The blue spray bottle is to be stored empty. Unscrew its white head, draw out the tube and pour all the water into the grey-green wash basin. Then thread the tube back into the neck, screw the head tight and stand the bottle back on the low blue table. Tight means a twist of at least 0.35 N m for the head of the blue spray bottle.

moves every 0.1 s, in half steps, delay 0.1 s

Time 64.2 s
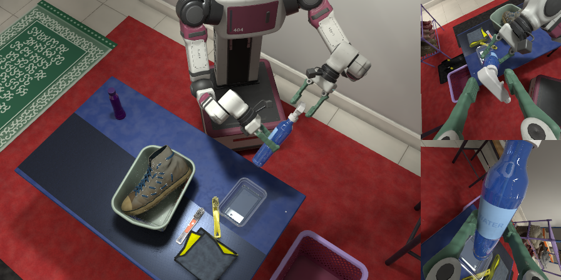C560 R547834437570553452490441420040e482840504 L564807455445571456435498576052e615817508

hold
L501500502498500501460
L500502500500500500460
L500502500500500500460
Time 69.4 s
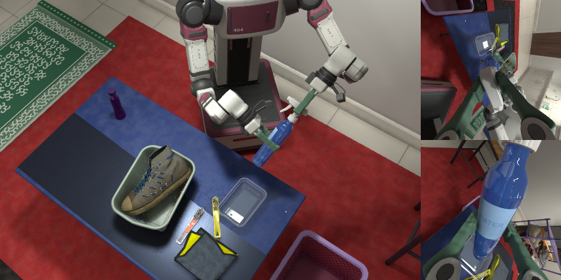C560 R547834437570552451488441420040e482841504 L563808454444569455464430438020e615818508

hold
R500500500
hold
L503498501499500498524
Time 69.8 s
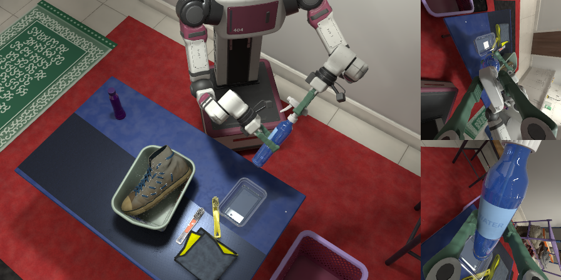C560 R547834437570553452490441420040e482840503 L564808455445570455462431439032e615817508

L513484510
L526468522
L536456531
L537454532
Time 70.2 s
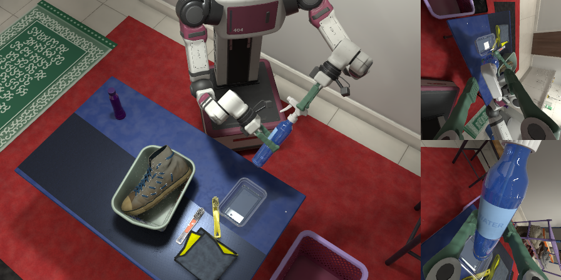C560 R547834437570553452490441420040e482840504 L569801459445570454462431439056e622811509

L524472521
L507492506
hold
hold
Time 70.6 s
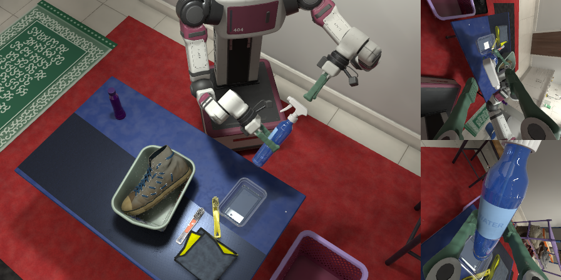C560 R547834437570553452490441420040e482840504 L572797461445570455462431439056e626807511

hold
R486510508503504492500
R467520514508510484500
R440532522514520471500
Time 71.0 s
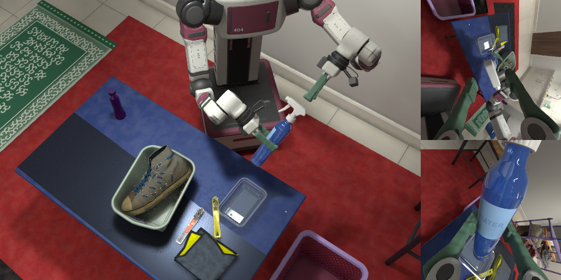C560 R544836438571551451484445418040e479843507 L572797461445570455462431439056e626807511

R420544532518526460500
R408552540522528452500
R404556539523530450500
R403556537523532452500
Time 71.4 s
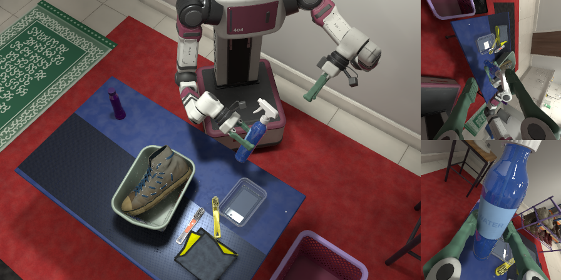C560 R524846446575534443451470418040e462850529 L572797461445570455462431439056e626807511

R409558535522530454500
R425562528517526463500
R446564520513520473500
R470562512507512486500
